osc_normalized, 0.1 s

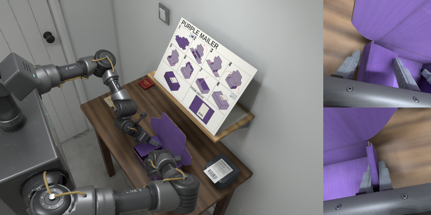R 547 -104 25, 55 5 -83, 10 -100 0, 9. L 528 91 66, 58 -15 -80, 10 -96 26, 67. Base. Camera 181 -644 1212, 32 59 -74, 88 -48 0

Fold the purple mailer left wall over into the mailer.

[0.000, 0.000, 0.000, 0.000, 0.000, 0.000, 1.00, 0.004, 0.000, -0.038, 0.065, 0.033, -0.007, -0.16, 0.000, 0.000, 0.000]
